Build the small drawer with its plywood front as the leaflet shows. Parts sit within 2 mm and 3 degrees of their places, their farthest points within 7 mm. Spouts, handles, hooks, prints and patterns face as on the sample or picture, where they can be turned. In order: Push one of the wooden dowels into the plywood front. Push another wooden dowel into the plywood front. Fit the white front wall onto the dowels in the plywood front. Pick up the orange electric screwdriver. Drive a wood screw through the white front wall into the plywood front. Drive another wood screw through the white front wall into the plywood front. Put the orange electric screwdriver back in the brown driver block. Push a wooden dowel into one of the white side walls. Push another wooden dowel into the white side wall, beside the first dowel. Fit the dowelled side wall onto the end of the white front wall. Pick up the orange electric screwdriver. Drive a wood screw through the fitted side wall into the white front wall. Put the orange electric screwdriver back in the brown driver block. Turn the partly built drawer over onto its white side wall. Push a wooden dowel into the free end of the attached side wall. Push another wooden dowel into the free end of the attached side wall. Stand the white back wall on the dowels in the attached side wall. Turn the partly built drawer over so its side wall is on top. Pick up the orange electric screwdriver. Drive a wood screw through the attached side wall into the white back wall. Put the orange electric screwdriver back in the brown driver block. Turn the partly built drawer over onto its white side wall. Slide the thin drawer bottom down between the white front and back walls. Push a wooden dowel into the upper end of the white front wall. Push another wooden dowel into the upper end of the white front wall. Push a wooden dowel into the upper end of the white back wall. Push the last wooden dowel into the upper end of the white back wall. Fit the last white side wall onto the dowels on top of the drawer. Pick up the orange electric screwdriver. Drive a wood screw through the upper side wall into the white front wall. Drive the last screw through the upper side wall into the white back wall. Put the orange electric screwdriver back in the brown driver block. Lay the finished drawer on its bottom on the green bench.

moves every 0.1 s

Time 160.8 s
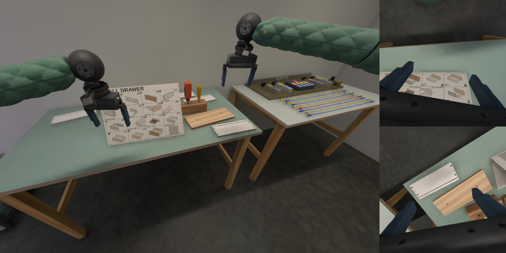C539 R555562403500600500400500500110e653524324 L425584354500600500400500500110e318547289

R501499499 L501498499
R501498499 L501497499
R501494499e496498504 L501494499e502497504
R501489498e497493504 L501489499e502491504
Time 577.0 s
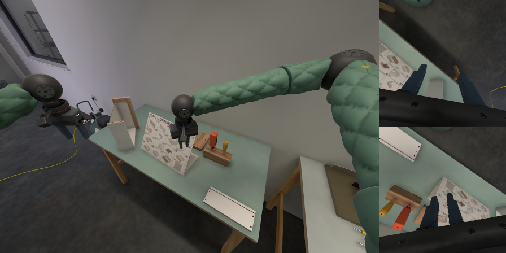C539 R494617357498600506403499474017e617531351 L384599352500600500400500500062e309577256

B484472500
B488478500
B491484500
B495491500
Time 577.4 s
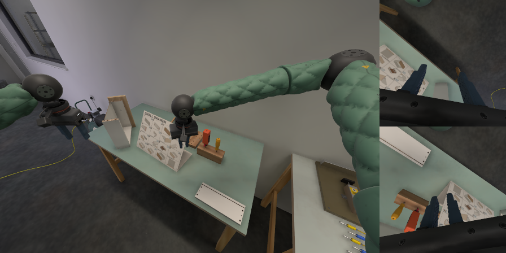C539 R494617358498600506403499474017e616531352 L383599352500600500400500500062e308577256

hold
hold
hold
hold
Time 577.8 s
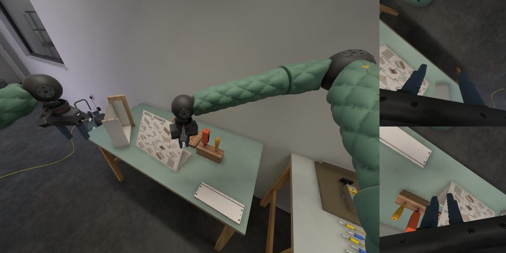C539 R494618357498600506403500474017e618531351 L384600352500600500400500500062e310577256

hold
R508505495500498500540
R512514492500495500540 L502498498
R519525489500492500540
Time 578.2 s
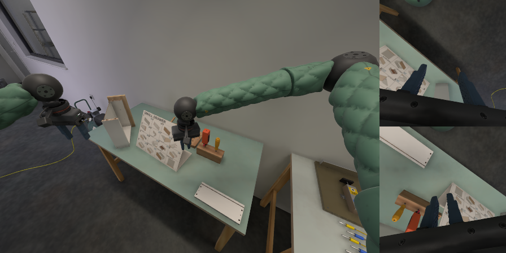C539 R497620356498600506404500471025e620533350 L385599352500600500400500500062e309577256

R524533486499490499540
R529539483499488499540e516523495
R530541482499487499540e517521494
R531541482500487499524
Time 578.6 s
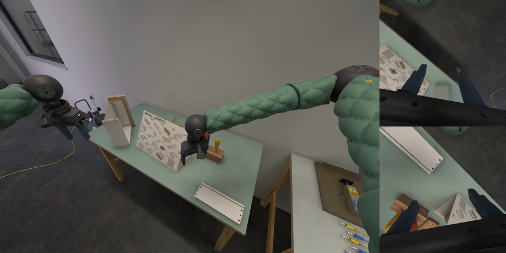C539 R507637350498600504410500456105e628541347 L384600352500600500400500500062e309577256

R532543481500487499500
R531541481499488499500
R531541482499488499500
R530542482499487499500
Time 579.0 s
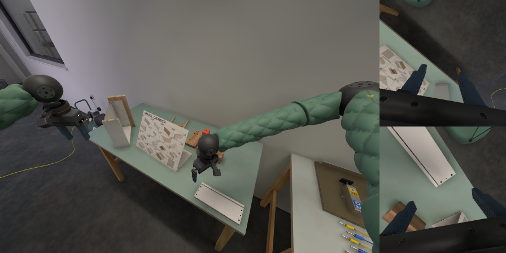C539 R520655342499600503420501440110e638552342 L384600352500600500400500500062e309577256

R530541482499487499500e516520490
R531541482499487499500e515518489 Le503509508
R531541482500487500500e514519488
R531542482499487500500e516523486
